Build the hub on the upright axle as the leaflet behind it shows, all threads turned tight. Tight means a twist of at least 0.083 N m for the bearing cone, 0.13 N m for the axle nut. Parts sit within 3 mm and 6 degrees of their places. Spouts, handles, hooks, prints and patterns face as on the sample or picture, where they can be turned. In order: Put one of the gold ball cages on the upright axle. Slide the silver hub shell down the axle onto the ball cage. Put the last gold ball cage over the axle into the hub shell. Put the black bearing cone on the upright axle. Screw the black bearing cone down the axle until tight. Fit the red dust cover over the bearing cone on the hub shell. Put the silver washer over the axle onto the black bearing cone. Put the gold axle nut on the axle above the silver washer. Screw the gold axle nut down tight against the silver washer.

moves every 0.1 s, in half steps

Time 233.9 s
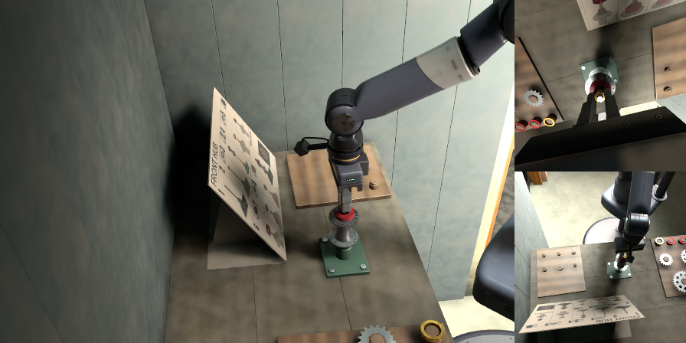C539 R534696457501600500496500600017e601588444

hold
hold
R502498501500500500510
R502498501500500500508
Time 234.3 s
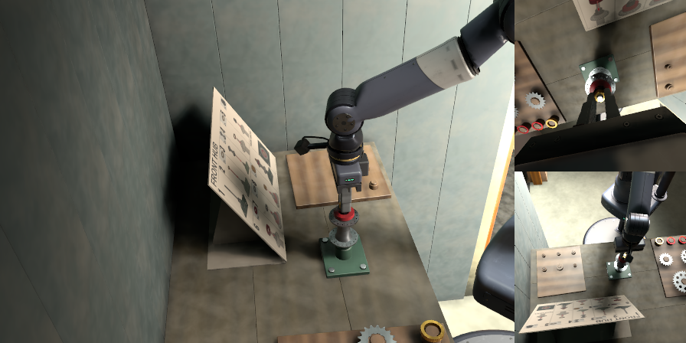C539 R534696457501600500498500600017e601588444

hold
hold
R502500501500492500500
R502500501500454500500
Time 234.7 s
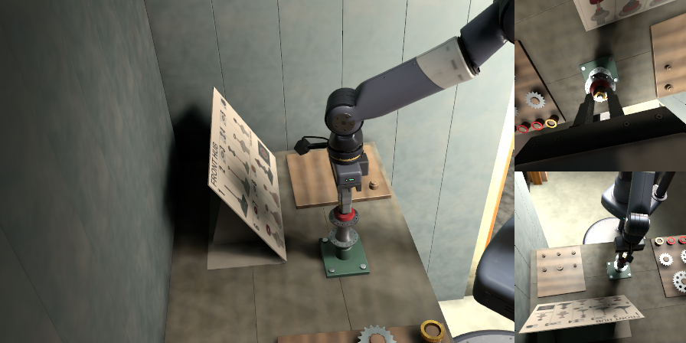C539 R534696457501600500495500600025e601588444

R502498501500414500500
R502498501500398500500
R502498501500396500500
R502498501500394500500
